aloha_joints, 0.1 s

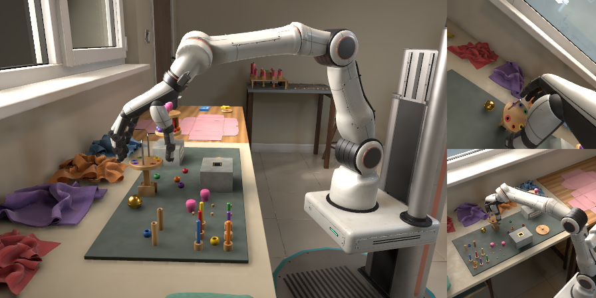R joints -7 17 81 -32 57 14, 742 59 125, 0 1 -100, 97 -25 0, 106, tips 21 3 177, 30 130 178, 6 130 178, -18 131 173, -39 133 153. Torso joints 244. Base. Camera 745 937 410, -23 -93 -30, -97 23 1
[-0.126, 0.291, 1.412, -0.559, 0.992, 0.249, 0.78, 0.021, 0.003, 0.177, 0.030, 0.130, 0.178, 0.006, 0.130, 0.178, -0.018, 0.131, 0.173, -0.039, 0.133, 0.153, 0.244, 0.000, 0.000, 0.000]

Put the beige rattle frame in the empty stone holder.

[-0.125, 0.292, 1.451, -0.555, 0.944, 0.279, 0.78, 0.022, 0.003, 0.177, 0.030, 0.130, 0.178, 0.006, 0.131, 0.178, -0.018, 0.131, 0.173, -0.039, 0.133, 0.153, 0.244, 0.000, 0.000, 0.000]
